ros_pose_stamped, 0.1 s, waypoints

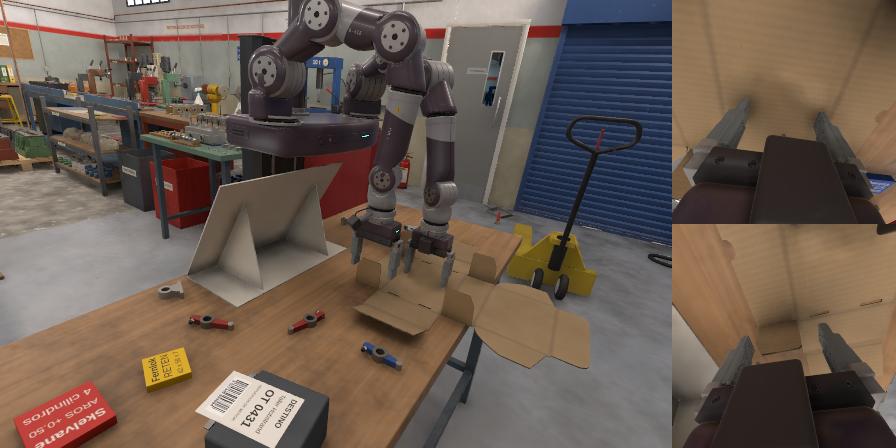R 330 -118 61, -2 0 -100, 100 0 -2, 94. L 415 17 16, 0 0 -100, -100 0 0, 94. Base. Camera 699 -810 463, -54 76 -36, 80 60 7
right_pose: {position: {x: 0.3298, y: -0.1183, z: 0.0613}, orientation: {x: -0.706, y: -0.708, z: 0.006, w: 0.005}}
right_gripper: {position: 0.0940}
left_pose: {position: {x: 0.4155, y: 0.0174, z: 0.0156}, orientation: {x: -0.707, y: 0.707, z: 0.000, w: 0.000}}
left_gripper: {position: 0.0937}
base: {forward: 0.0000, left: 0.0000, turn_left: 0.000}

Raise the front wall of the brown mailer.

right_pose: {position: {x: 0.3265, y: -0.1213, z: 0.0438}, orientation: {x: -0.707, y: -0.707, z: 0.004, w: 0.002}}
left_pose: {position: {x: 0.4191, y: 0.0169, z: 0.0192}, orientation: {x: -0.706, y: 0.708, z: -0.003, w: 0.002}}
base: {forward: 0.0005, left: 0.0005, turn_left: 0.000}
